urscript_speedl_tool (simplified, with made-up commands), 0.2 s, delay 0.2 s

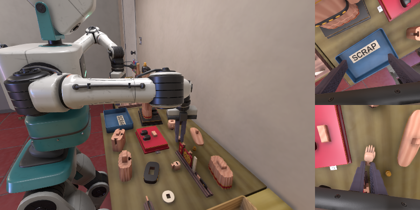R 112 469 656, 0 100 0, 100 0 7, 13. L -208 361 883, 0 100 0, -6 0 -100, 110. Base. Camera 518, 1 41 91, 100 -1 0

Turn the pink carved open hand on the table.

right: speedl(in_tool([-0.004, 0.031, 0.032, 0.01, 0.00, -1.13]), a=5)
right: rq_move(255)
left: speedl(in_tool([0.000, 0.000, 0.000, 0.00, 0.00, 0.00]), a=5)
left: rq_move(36)
set_base([0.000, 0.000, 0.00])
